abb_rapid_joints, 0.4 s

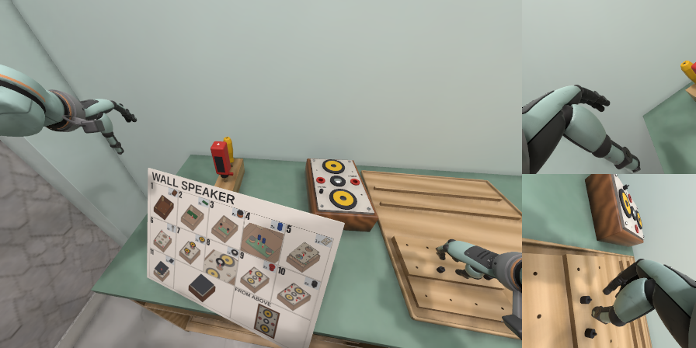R joints -3 81 6 130 67 -63 27, 442 -380 71, 18 -30 -94, 87 50 1, 13, tips 12 21 105, 13 58 106, 5 37 62. L joints 75 110 -47 120 85 -66 77, 539 396 318, 34 6 -94, -92 -18 -35, 81, tips 13 8 104, 18 -86 105, 3 -87 105. Torso joints 164. Base. Head 9 29. Camera 204 14 524, 73 13 -67, 15 -99 -3
T_ROB_R: MoveAbsJ [-3.2,80.8,6.1,130.2,67.3,-62.7,27.3], vmax, fine, tool0;
T_ROB_R: g_MoveTo 13.1;
T_ROB_R: Set_thumb [12.5,21.4,104.6];
T_ROB_R: Set_index [12.6,57.6,105.6];
T_ROB_R: Set_middle [5.4,36.6,62.4];
T_ROB_L: MoveAbsJ [75.3,110.0,-46.6,119.7,85.2,-66.0,76.7], vmax, fine, tool0;
T_ROB_L: g_MoveTo 80.6;
T_ROB_L: Set_thumb [12.9,8.3,103.8];
T_ROB_L: Set_index [18.0,-86.4,104.8];
T_ROB_L: Set_middle [3.4,-86.7,105.0];
Set_torso [163.9];
Set_base [0.0,0.0,0.0];
Set_head [8.7,28.6];

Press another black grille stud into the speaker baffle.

T_ROB_R: MoveAbsJ [-1.1,77.0,0.7,128.6,61.9,-62.1,27.1], vmax, fine, tool0;
T_ROB_R: g_MoveTo 13.3;
T_ROB_R: Set_thumb [12.2,21.3,104.1];
T_ROB_R: Set_index [13.1,58.0,105.4];
T_ROB_R: Set_middle [5.3,36.6,62.1];
T_ROB_L: Set_index [17.9,-86.6,104.7];
T_ROB_L: Set_middle [3.5,-86.2,104.8];
Set_base [0.0,0.2,0.0];
